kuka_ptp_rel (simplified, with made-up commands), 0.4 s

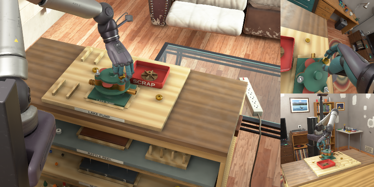R joints -13 52 -56 92 12 60 95, 470 -273 135, 7 7 -99, -69 -71 -10, 30, tips 15 24 124, 23 69 125, 7 69 125, -10 40 66, -21 39 59. Torso joints 786. Camera -941 -431 1107, 80 5 -60, 9 -100 3

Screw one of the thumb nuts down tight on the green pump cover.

PTP_REL {A1 9.37, A2 -14.65, A3 13.39, A4 13.43, A5 -9.83, A6 -30.64, A7 -37.70}
GRIP(29.7)
